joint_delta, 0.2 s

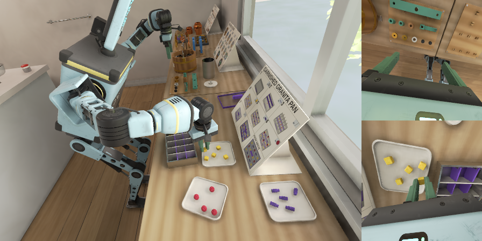R joints 134 51 -112 90 -82 77 -77, 563 -335 45, 0 1 -100, -92 -40 -1, 16. L joints 155 65 -94 121 -64 105 -121, 392 301 257, 1 0 -100, 0 -100 0, 110. Torso joints 339. Base. Camera 565 -932 659, -11 79 -60, 99 4 -13

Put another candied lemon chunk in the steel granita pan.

R548506492539515516543497 L501499501499501501500500 T499 B500500500
